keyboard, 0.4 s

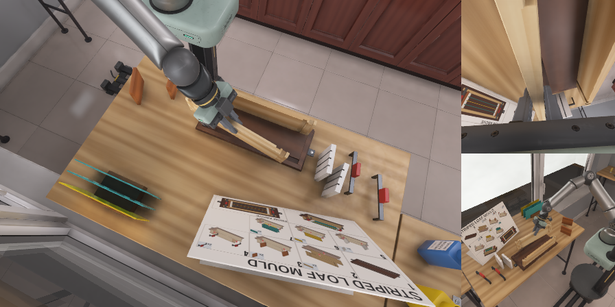R 19 583 288, 54 82 -22, 53 -13 84, 16. Base. Camera 701, 1 94 33, 100 -1 0

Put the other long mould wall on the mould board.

> d41 f17 s6 k7 q8 j1 x16
